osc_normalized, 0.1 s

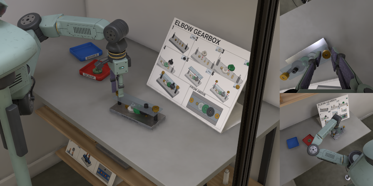R 586 -144 81, 0 0 -100, 53 85 0, 31. Base. Camera -470 -1032 981, 67 50 -55, 59 -81 -2

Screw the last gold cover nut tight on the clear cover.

[0.000, 0.000, 0.000, -0.004, -0.004, 0.330, 0.49, 0.000, 0.000, 0.000]
